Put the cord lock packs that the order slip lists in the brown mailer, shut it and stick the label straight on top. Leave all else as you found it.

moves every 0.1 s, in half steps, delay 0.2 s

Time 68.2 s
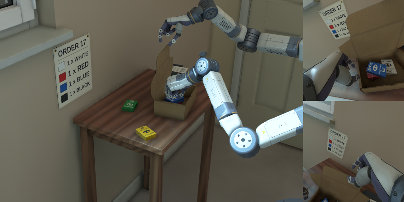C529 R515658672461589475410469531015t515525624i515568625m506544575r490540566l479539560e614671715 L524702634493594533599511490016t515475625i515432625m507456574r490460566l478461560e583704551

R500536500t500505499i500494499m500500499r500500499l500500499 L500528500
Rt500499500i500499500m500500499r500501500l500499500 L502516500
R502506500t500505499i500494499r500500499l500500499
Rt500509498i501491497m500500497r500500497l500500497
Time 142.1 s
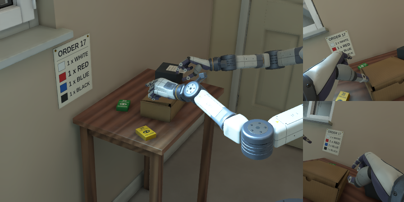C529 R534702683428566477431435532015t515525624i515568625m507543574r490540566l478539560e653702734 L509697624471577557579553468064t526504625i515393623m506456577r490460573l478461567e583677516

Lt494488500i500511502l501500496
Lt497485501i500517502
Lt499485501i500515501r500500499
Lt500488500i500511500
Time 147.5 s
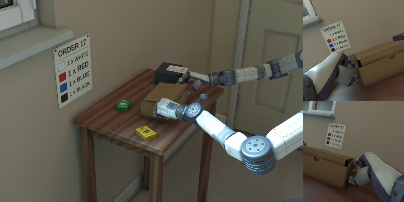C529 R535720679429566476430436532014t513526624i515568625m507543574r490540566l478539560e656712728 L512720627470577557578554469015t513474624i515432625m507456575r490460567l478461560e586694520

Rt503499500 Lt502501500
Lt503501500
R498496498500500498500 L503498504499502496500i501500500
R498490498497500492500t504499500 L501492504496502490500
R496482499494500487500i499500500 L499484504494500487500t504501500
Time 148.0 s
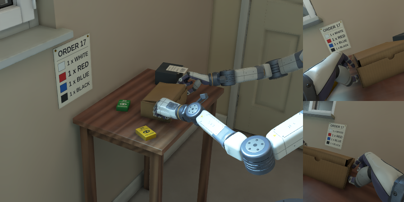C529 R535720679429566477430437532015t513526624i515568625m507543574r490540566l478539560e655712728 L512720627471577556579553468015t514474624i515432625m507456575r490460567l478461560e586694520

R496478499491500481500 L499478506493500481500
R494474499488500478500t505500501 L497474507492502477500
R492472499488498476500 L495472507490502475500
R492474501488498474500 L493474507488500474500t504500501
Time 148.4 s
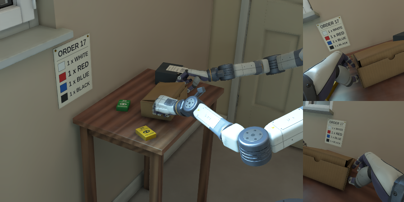C529 R534716679437573473423447536016t513524624i515568625m507543574r490540566l478539560e651706731 L511717627481583553584541466016t514475624i515432625m507456575r490460567l478461560e581683521

R490474502488500474500t506501500 L493474509487500472500i500499500e477430532
R488476502487500472500t506502500 L491474507489500471500e479440536
R486476502487500472500t507502500i501500500 L489476508490500473500i499499500e482454539
R486476502487500472500 L487478508487500472500
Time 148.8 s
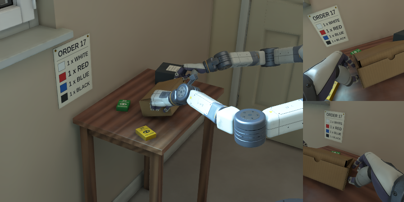C529 R533712680452581466415466539016t513524625i515568625m507543574r490540566l478539560e645697733 L510712628497589545591521463016t514475625i516432625m507456575r490460567l478461560e577669527

R484478502487500470500 L485478510487500470500t505500500
R482478503487500470500 L486478512489502469500
R482480503487500472500i499500500 L486480512489502471500
R484484502488500474500e464470487 L488486512490500473500i500501500
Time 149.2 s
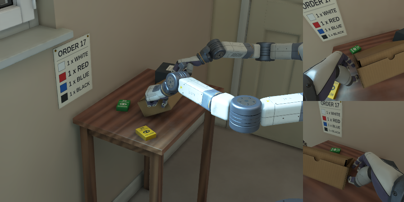C529 R530708681470586459410488541015t515525625i516568625m507543574r490540566l478539560e637690732 L507708629516591537593499462016t514475625i515431625m507456575r490460567l478461560e574664536

R484486502488500478500t506501499 L490486512490500475500t506500500
R488488502491500483500 L491490509493500481500
R492492499494500489500 L495492509496500488500
R495494497497500492500t506500500 L499496506497500494500t506500500
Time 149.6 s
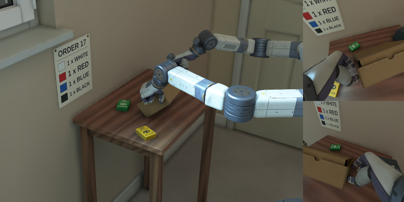C529 R528705682484587453409505542014t515526624i515568625m507543574r490540566l478539560e631685729 L505706630531590531591481463016t514475624i515432625m507456575r490460567l478461560e572662548

L503496506
Rt506499501
L503498506t506500500
hold
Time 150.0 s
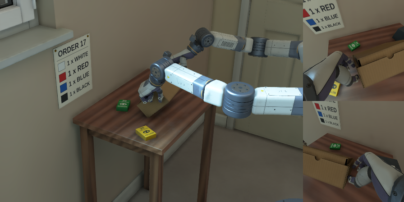C529 R528705682487587452409509541014t515526624i515568625m507543574r490540566l478539560e630684728 L505706630534589530590478463016t514475624i515432625m507456575r490460567l478461560e572662551

hold
R503500493501500506500 L505500503503500504500
R507502493504500512500 L509502503506500511500
R513506490507500519500 L514506500509498519500t507500500
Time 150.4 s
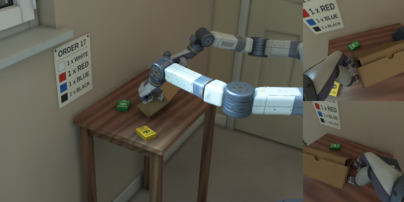C529 R528705682486587452409508541015t515525624i515568625m507543574r490540566l478539560e630684729 L505706630533590530590479463016t514475624i515432625m507456575r490460567l478461560e572662550

R514510488510500525500 L518510497512498524500e508502432
R516512487510500527500 L520512497512500526500
R516514487511500529500 L520514497512500526500
R517518489511500529500 L520516499512500526500
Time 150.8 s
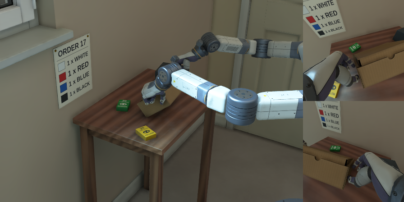C529 R530707681472587458409491541015t515525624i515568625m507543574r490540566l478539560e636688732 L507708629518592536593496462016t515475624i515432625m507456575r490460567l478461560e574663538

R514518488510500527500 L518516499512500526500
R513518490508500527500t507500500 L516518500514500526500t507499501
R513520490509500529500 L516520500514500526500
R513522490511500529500 L516522500514500526500
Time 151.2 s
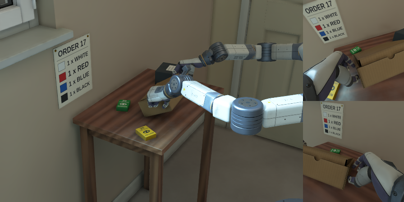C529 R532710680456583465413471540015t515525624i515568625m507543574r490540566l478539560e643694733 L509711628501590543591517463016t515475624i515432625m507456575r490460567l478461560e576666528

R511522490511500529500 L514522502512502526500
R509522491510500527500 L512522502512502526500
R507524491508500525500e524540488 L510522502512500526500t506499500
R505522491508500523500 L509522503512500522500
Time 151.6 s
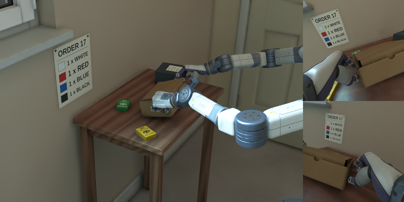C529 R534715680441576472420451536016t515525624i515568625m507543574r490540566l478539560e650702732 L511716627485585550586536464016t515475625i515432625m507456575r490460567l478461560e580675522

R505520491507500521500 L509518503511500519500t506499499
R503516491505500517500 L507516503508500515500
R503512493504500514500 L505512503508500513500
R501508494 L505506505
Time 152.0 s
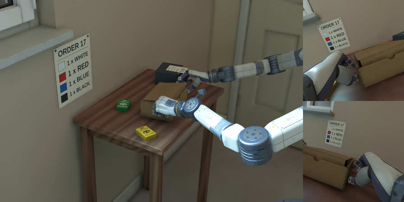C529 R535719679431568476428439533016t515525624i515568625m507543574r490540566l478539560e654709730 L512719627473579555580550467015t515474624i515432625m507456575r490460567l478461560e584688520

R499502496
R502498500 L502498502t506500500
R505496505 L499494496
R513494518502502502500t506500501 L496482488500500498500
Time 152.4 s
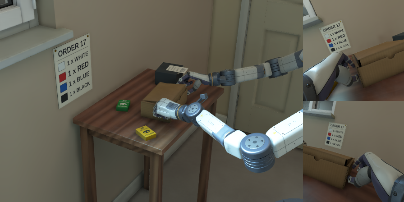C529 R535720679429566477430436532015t516525624i515568625m507543574r490540566l478539560e655711729 L512720627471577556578553468015t515474624i515432625m507456575r490460567l478461560e585692519

R519492533506506501500 L494466485499498496500t504500500e490456487
R528490552514514502500t498500500 L493442493498498490500t499500500
R534486563523520503500t494500499e534482523 L493426507498498486500t495500500
R537486569525526506500e538484520 L499422531495500483500
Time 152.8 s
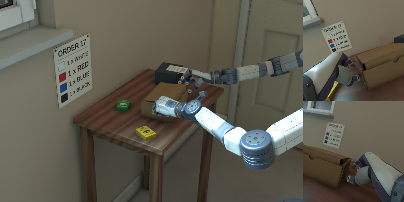C529 R539718686427567484432434532015t521525625i515568625m507543574r490540566l478539560e660709732 L511714625473578556580551468015t520474624i515432625m507456575r490460567l478461560e583684518

R537484567526526512500e537490515 L510438551495502479500
R533484566525524516500 L519458572496504476500
R527484567525524518500t499500500 L525480581496504474500
R518488562523522521500 L529496584496506474500
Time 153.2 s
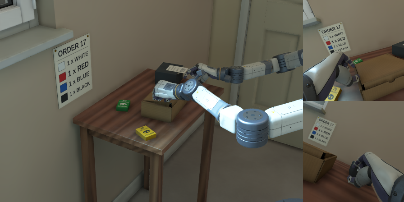C529 R546715701422562509443423530015t516525624i515568625m507543574r490540566l478539560e668707735 L513701634485583554586538466015t516474624i515432625m507456575r490460567l478461560e578668525

R513490559521520521500 L531502582498506476500
R509494545517516518500 L526504565499504482500
R505496532512512514500 L519502546500504488500
L508500523499502494500
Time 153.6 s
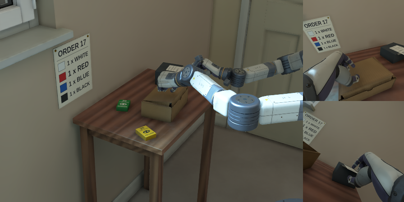C529 R549712714417548529458413525015t515525624i515568625m507543574r490540566l478539560e672709735 L519701650501585553590522462015t516474624i515432625m507456575r490460567l478461560e574665539

R499500504
L500500500
hold
hold
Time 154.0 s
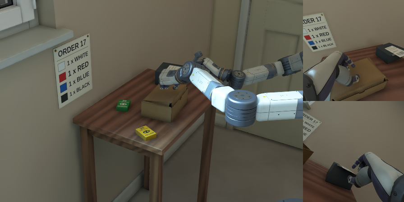C529 R549712716416544532462411523015t515525624i515568625m507543574r490540566l478539560e673710734 L521701653504585552590520462015t516474624i515432625m507456575r490460567l478461560e573664542

L502510500500500498500
L504522499
L506528499e501506496
Re499494504 L504528497
L502520500
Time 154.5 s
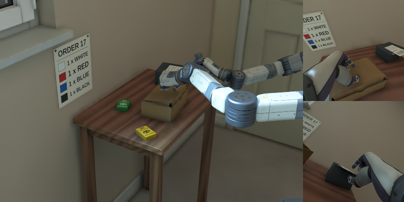C529 R549712716416544532462411523015t515525624i515568625m507543574r490540566l478539560e673710734 L521704653504585552590519462015t516474624i515432625m507456575r490460567l478461560e573666541

L500516500t499501501
L500508500
hold
L500502500t498501500
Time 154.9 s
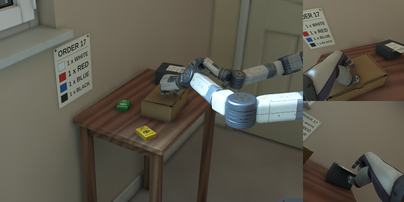C529 R549711716416544532462411523015t515525624i515568625m507543574r490540566l478539560e672709735 L522707653504585552590519462015t516474624i515432625m507456575r490460567l478461560e573667541

hold
hold
Rt500501500i500499500 L498506500t498503500i500499500
Rt500506499i501494499m500500499r500500499l501500499 L500510500
Rt500501500i500499500m499500500r500501500l501500500 L500514500
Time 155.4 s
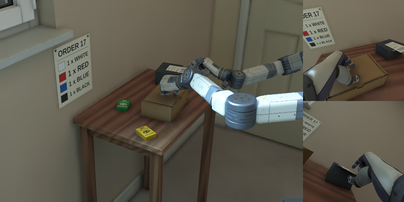C529 R549712716416544532462411523015t515525624i515568625m507543574r490540566l478539560e672709735 L522708653504585552590519462016t515475625i515432625m507456575r490460567l478461560e573667541

Rt501505499i501494499m500500499r500500499l500500499 L500516500502502500500
R494500503t500501501i500500501m500500501r500500501l500500501 L500514500
R486500504t500502500i500497500m500501500r500499500l500501500 L500512500t498503500
R481500507t499500501i499501501r500500501l500500501 L498498502
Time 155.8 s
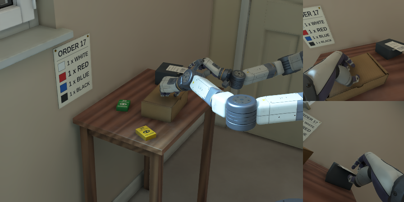C529 R549711716416544532462411523008t515530624i516563625m507543574r490540565l479539559e672709735 L522709653505584553590519461016t516474624i515431625m507456575r490460567l478461560e573668541

R479502507 L494482501
R479500507502498500500 L479460493t497504501
R483498507 L461444484t500500501
R487500506 L433446472t501498500
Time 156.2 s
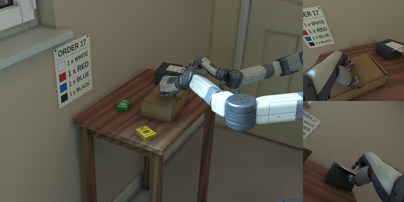C529 R545712717416544532461411523009t515529625i515564626m506544574r490540566l478539560e670710734 L520706653505585553590519461019t514478624i515431625m507456575r490460567l478461560e573666541

R486500504 L416452467
R488500504 L422462468
R490500504 L444474476
L470486489
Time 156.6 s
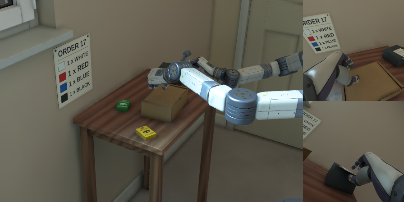C529 R542711718416544531461411522009t515530625i515564626m506544574r490540566l478539560e668710733 L505696646505585553590519461017t514476624i515431625m507456575r490460567l478461560e573663544

hold
hold
hold
Rt500506500i501493500
